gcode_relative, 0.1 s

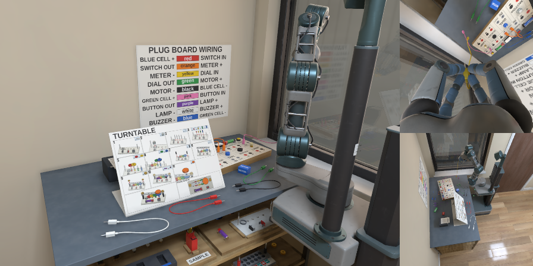R 370 -132 434, 29 -19 -94, 95 -1 30, 16, tips 0 -18 157, 18 0 158, 0 18 157, -18 0 157. Base. Camera -468 866 610, 81 -49 -33, -51 -86 2

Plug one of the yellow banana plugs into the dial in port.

G91 G1 X0.0 Y0.0 Z0.0 A0.0 B0.0 C0.0 S1.5
